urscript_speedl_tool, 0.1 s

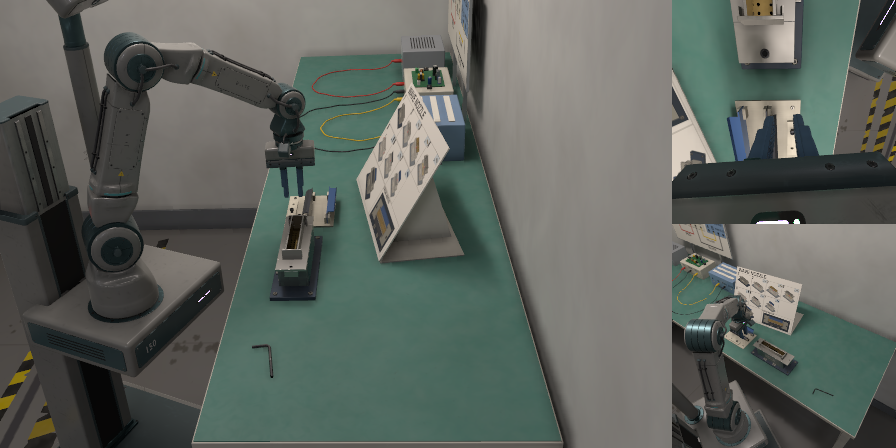R -139 808 1600, 0 100 0, -100 0 -3, 22. Base. Camera 909, -2 49 87, 100 5 0

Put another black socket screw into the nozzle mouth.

speedl(in_tool([-0.116, -0.002, 0.071, -0.01, 0.03, -1.47]), a=5)
rq_move(205)
set_base([0.000, 0.000, 0.00])
